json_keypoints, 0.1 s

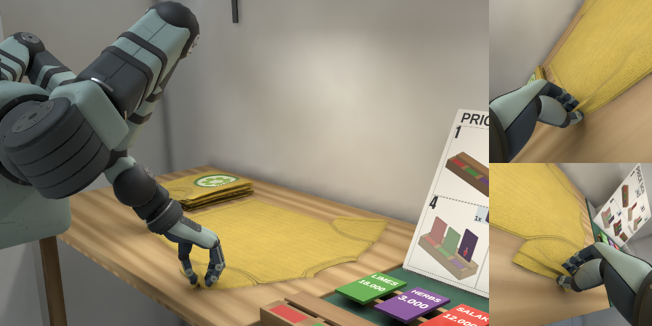R 349 -91 14, 1 0 -100, 83 -56 1, 12, tips 12 24 105, 18 48 106, 4 49 105, -10 49 102. L 442 217 14, 3 0 -100, -100 3 -3, 9, tips 13 -26 105, 17 -47 106, 3 -49 105, -10 -49 102. Base. Camera -234 -986 465, 59 77 -23, 78 -62 -5
{"right": {"points": [347.0, -90.8, 133.8, 335.3, -82.3, 13.6, 362.0, -100.4, 14.0], "thumb": [12.1, 23.6, 104.9], "index": [17.8, 47.6, 105.9], "middle": [3.6, 49.3, 105.2], "ring": [-10.4, 48.7, 102.5]}, "left": {"points": [439.2, 217.1, 133.6, 427.8, 217.6, 13.2, 457.2, 216.7, 14.0], "thumb": [13.1, -26.0, 104.8], "index": [17.4, -47.2, 105.5], "middle": [3.4, -49.0, 105.2], "ring": [-10.4, -49.1, 102.3]}, "base": [0.0, 0.0, 0.000]}

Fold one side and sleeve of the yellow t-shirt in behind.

{"right": {"points": [349.1, -91.5, 131.4, 342.1, -86.3, 11.3, 359.4, -98.0, 11.6], "thumb": [13.1, 30.6, 105.0], "index": [17.8, 40.6, 105.0], "middle": [3.6, 44.3, 105.2], "ring": [-10.4, 42.7, 102.5]}, "left": {"points": [440.6, 217.1, 132.5, 433.6, 217.5, 12.3, 453.5, 216.9, 12.8], "thumb": [13.1, -32.0, 104.8], "index": [17.4, -41.2, 105.5], "middle": [3.4, -44.0, 105.2], "ring": [-10.4, -44.1, 102.3]}}
